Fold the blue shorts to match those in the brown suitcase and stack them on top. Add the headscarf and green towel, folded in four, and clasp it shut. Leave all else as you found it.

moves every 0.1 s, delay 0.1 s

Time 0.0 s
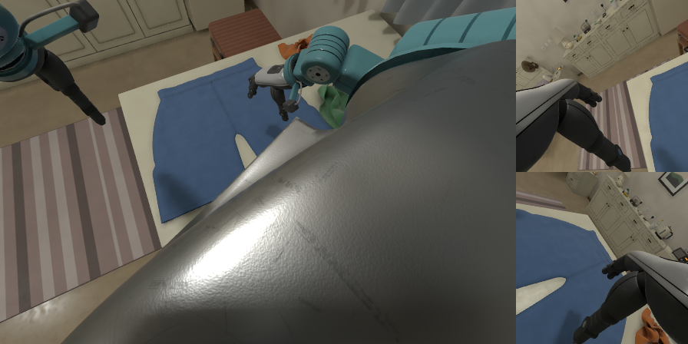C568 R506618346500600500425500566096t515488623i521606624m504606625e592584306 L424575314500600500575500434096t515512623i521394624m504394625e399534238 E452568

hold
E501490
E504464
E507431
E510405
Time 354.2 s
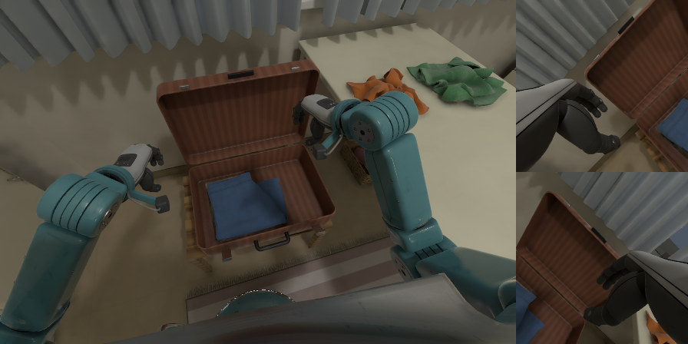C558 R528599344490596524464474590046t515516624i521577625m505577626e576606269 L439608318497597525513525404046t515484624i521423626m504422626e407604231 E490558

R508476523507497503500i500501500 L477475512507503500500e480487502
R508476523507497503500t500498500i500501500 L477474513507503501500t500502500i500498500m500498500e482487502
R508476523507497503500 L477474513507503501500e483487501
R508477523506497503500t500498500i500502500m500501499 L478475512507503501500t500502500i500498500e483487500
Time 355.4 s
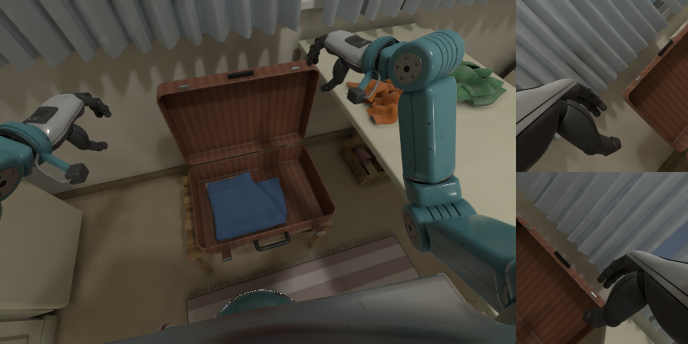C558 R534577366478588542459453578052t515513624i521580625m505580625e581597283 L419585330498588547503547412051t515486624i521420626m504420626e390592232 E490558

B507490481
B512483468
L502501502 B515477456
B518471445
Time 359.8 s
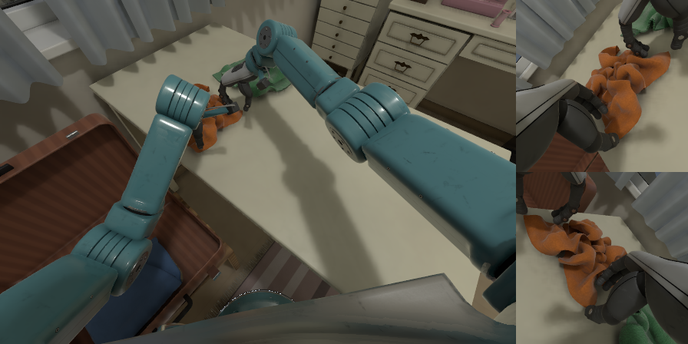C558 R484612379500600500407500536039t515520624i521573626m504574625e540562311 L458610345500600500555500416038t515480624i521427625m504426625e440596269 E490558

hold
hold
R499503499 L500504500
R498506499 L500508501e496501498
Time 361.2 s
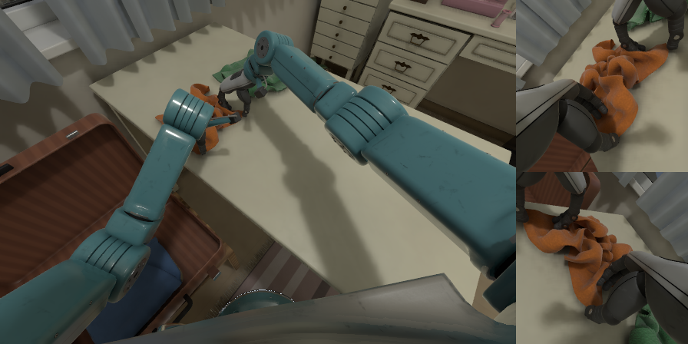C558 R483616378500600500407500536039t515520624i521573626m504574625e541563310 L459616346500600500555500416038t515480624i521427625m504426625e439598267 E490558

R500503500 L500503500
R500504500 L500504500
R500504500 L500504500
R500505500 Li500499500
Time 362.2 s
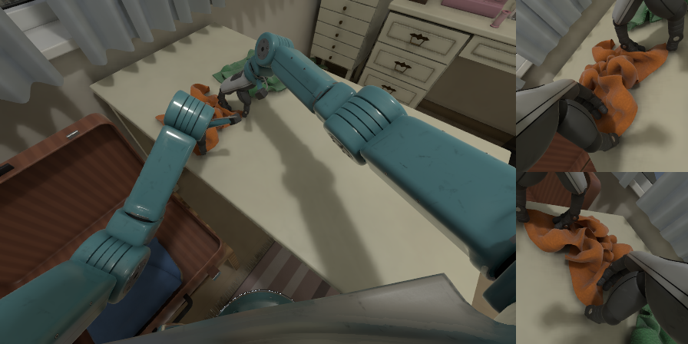C558 R482617378499600500406499535039t515520624i521573625m504574625e540563311 L459617346500600501555501416038t515480625i521426625m504427625e439598267 E490558

Rt500500501 L500505500499500500500
hold
R500504500499500499500i500502501 L500504500499500500500
R500505500499500498500i500501501 L500504500498500499500t500501500m500499500
R500504500t499500500
R501504500499500498500 L500503500498500499500
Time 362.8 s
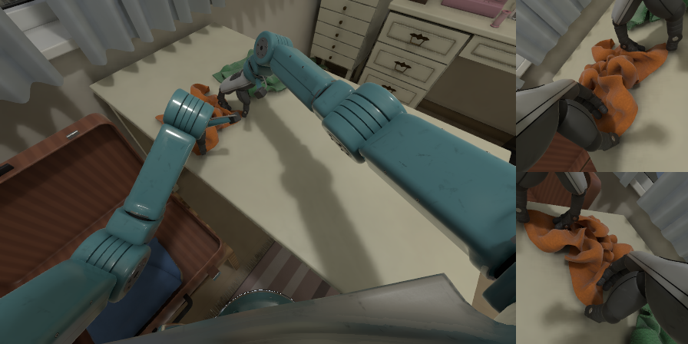C558 R482617378501600500406501535039t515520625i521573625m504574625e539562311 L459617346501600499555499416038t515480625i521426625m505427625e439598267 E490558

hold
Rt500502500i500499500m500498501 Lt500497499i500502500m499501500
Rt501504499i500497499m500500501 Lt501490499i500504500m500502500
Rt501509499i500494499m500498500 L500504500t501482496i499510498m500505499
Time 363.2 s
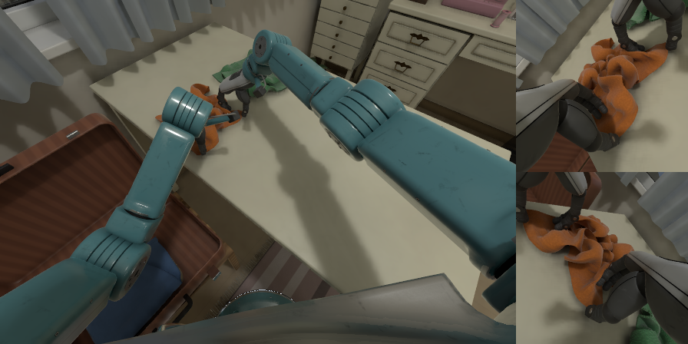C558 R482617378501600499406501535038t515521625i521573626m504574625e538561311 L459617346501600499555498416038t515480625i521426625m504427625e439598267 E490558

Rt501500500i500499500m500498500 Lt502477494i499515497m500507498
Rt500500501i500499500m500497500 Lt501481494i499514497m500508498
Rt500502500i500499500m500498500 Lt499511503i501495502m500499502
R500500500500500500500t501512497i500494499m500496499 L500500500500500500500
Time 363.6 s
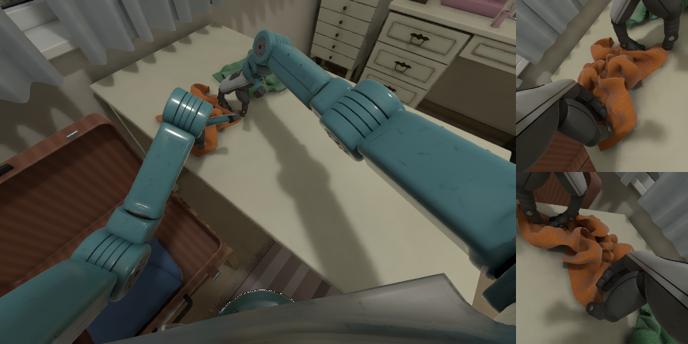C558 R482617378501600499406501535031t515524624i521569625m504572625e538561311 L459617346501600498555498416006t517458619i520440623m504434623e439598267 E490558

Rt501519494i500489497m500494498 Li501489503m500494503
Rt501517495i500489497m500493498 Li501492501
Ri500492498 Li500494501m500496502
Rt501506499m500497500 Li500495501
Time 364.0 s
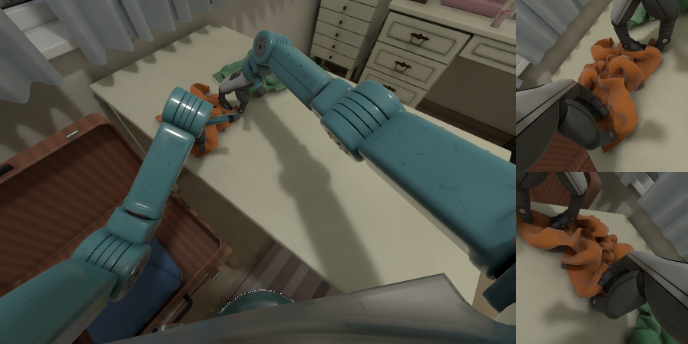C558 R482617378501600499406501535008t516540620i521561623m504565623e538561311 L459617346501600499555498416028t515475624i521431625m504431625e439598267 E490558

Rm500498500
Rt500499501i500499501
Rt499497502i500500501m500499501
Rt499494502i500502501m500501501 Lt500499500i500500501m499498501
R500501501t499494502i500502501 L500504500500500500500i500501500
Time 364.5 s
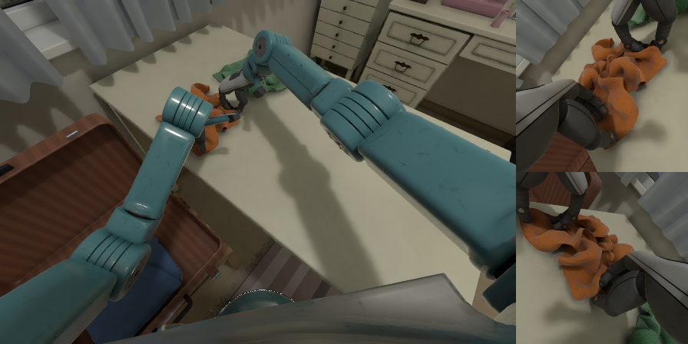C558 R482617378501600499406501535005t516541622i521559624m504563624e538561311 L459617346501600499555498416030t515475625i521429626m504431626e439598267 E490558

Rm500500501 L500504500501500501500
Rt500496502i500502501 Li500501500
Li500501500
Rt500498501 Lm500499501
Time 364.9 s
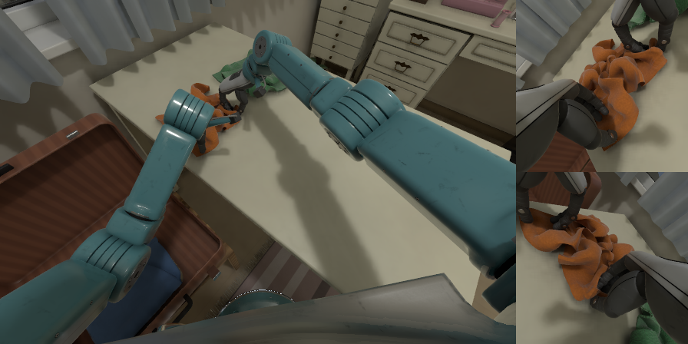C558 R482617378501600499406501535013t515535624i521561625m504563625e538561311 L459617346500600500555500416029t515475625i521430626m504431626e439598267 E490558

Lt500498499i500503499m500501499
Lt500493499i500506499m501503499
Lt501489498i500509498m501504499
Lt501485496i500511497m501505498
Rt500499500 L500504500t502482494i499513496m500507498
Lt502485494i499510497m500506498
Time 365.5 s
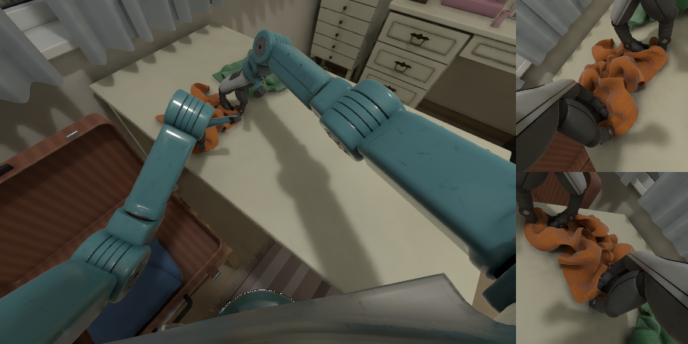C558 R482617378501600499406501535013t515534624i521561625m504563625e538561311 L459617346500600500555500416009t516462622i521440623m505436624e439598267 E490558

Lt501492498i500505499m500504500
L500502499t500497500i500502500m500501501
L500503499t500500501i500501501
Lt499503501i500500501m500500501
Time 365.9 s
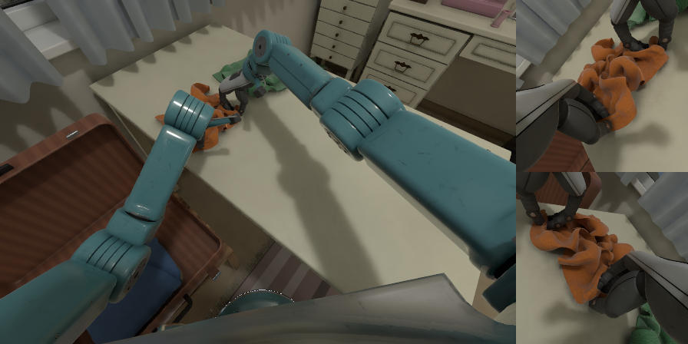C558 R482617378501600499406501535014t515534624i521561625m504563625e538561311 L459617346500600500555500416001t516458621i521443623m505440623e439598267 E490558

Lt499504502i500499501
Lt499505502i500498501m500499501
hold
Lt500505501i500496501m500498501
Lt500507502i501496502m500498502
Lt500508502i501495502
Lt500504502i501498502m500501502
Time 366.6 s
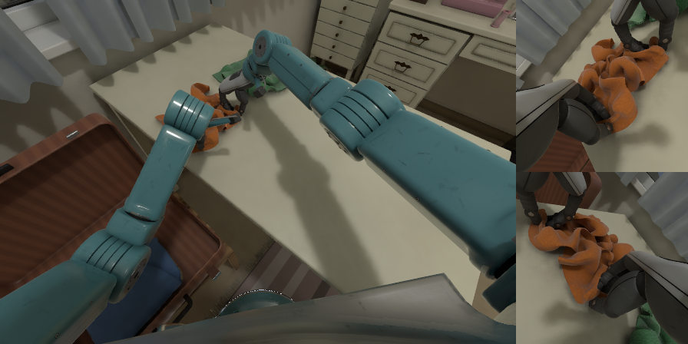C558 R482617378501600499406501535014t515534624i521561625m504563625e538561311 L459617346500600500555500416005t516462623i521443624m505441624e439598267 E490558

Lt500495499i500501500m500501500
Lt502482494i499509496m500504498
L500504500t503474489i499515493m500507496
Lt503475488i499515493m500508497
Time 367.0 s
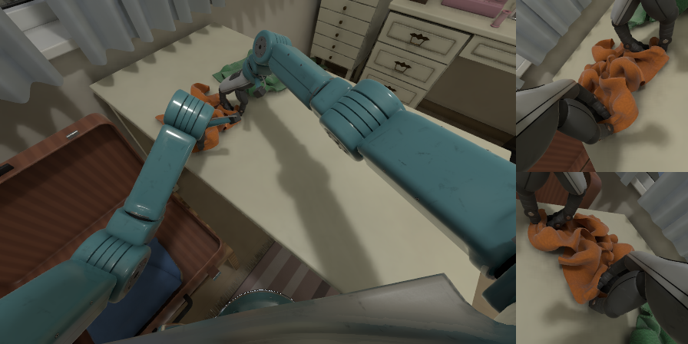C558 R482617378501600499406501535014t515534624i521561625m504563625e538561311 L459617346500600500555500416001t516459622i521445624m505443624e439598267 E490558

Lt504472485i499518492m500508497
L500503499t504471484i498520491m500507497
Lt504470483i499521490m500507496
L499504499i499522490
Lt505470483m501508497
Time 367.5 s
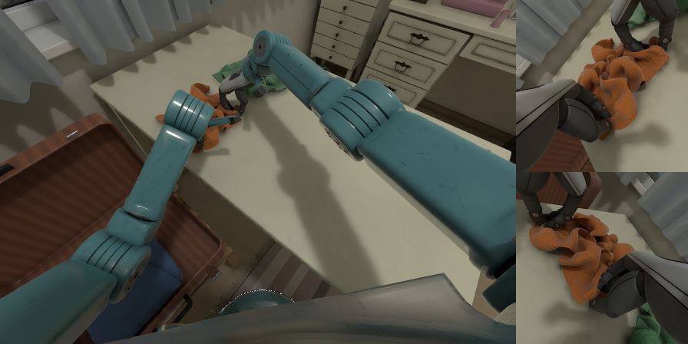C558 R482617378501600499406501535014t515534624i521561625m504563625e538561311 L459617346500600500555500416000t515456622i521445624m504447622e439598267 E490558

hold
hold
Lt505469482i498522489m500508496
hold
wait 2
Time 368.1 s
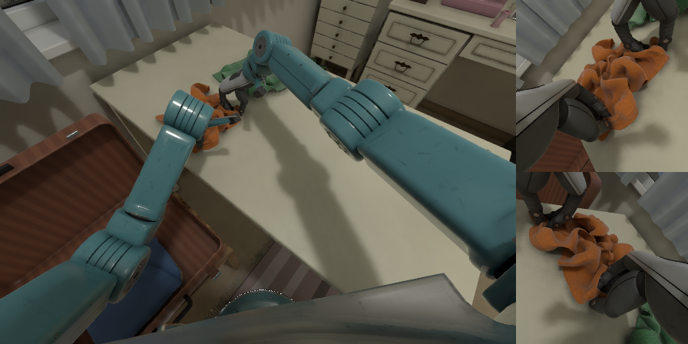C558 R482617378501600499406501535014t515534624i521561625m504563625e538561311 L459617346500600501555500416000t515456622i522445624m504447623e439598267 E490558

Rt500502500i500499500
R500501500t501508498i500495499m500497499
R500502500t501516495i499490497m500495498
R500503500t502518493i499488496m500494497
R500503500t501511496i500493498m500496499
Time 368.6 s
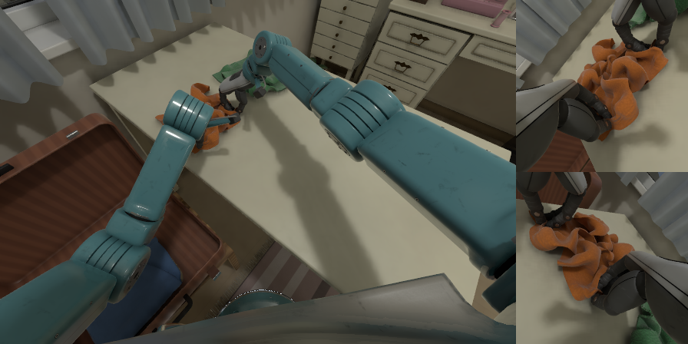C558 R482617378501600499406501535001t516542622i521556624m504559624e538561311 L459617346500600500555500416000t515456622i522446624m503447623e439598267 E490558

R500503501t501506498i500496499m500499500
R500504501t500503499i500497499m500501501
Rt500501500i500498500
R500503500t500502500
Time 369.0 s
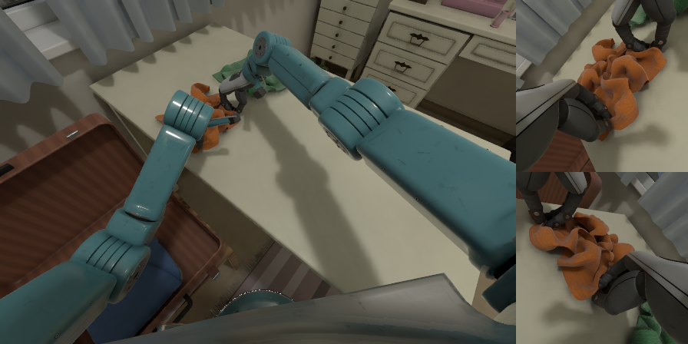C558 R482617379501600500406501535000t516542622i521556624m504558624e537560311 L459617346500600501555500416000t515456622i522446624m503447623e439598267 E490558

Rt501508498i500495499m500499500
Rt502514495i499492497m500496499
Rt503524488i499485493m500492497
Rt504527485i499481491m500492496
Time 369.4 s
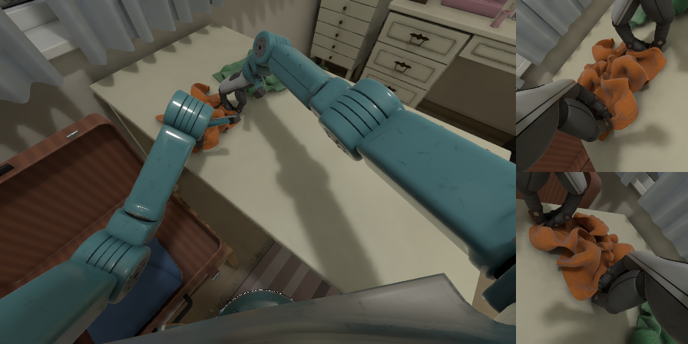C558 R482617378501600500406501535000t515543622i521555624m504555623e537561311 L459617346500600501555500416000t515456622i522446624m503447623e439598267 E490558

Rt505530483i499479490m500493497
Rt505530483m501493497
Rt506531482i500478489m501493497
R501503500
Ri499477489m500492496
R500503500
